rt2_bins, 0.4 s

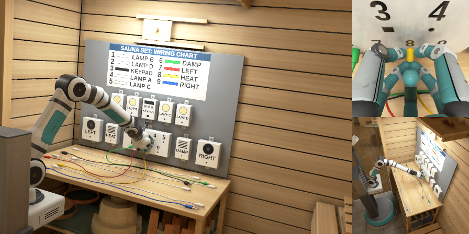R 779 -139 94, 78 0 -63, -51 -59 -63, 19, tips 0 -24 147, 24 -8 147, 2 7 146, 13 -17 93, -8 0 145. Base. Camera -892 -927 609, 92 35 -17, 37 -92 11

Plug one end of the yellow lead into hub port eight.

0 122 128 126 128 128 128 227 128 128 128 128 128 128 127 129 129 128 128 128 127 130 129 128 128 128
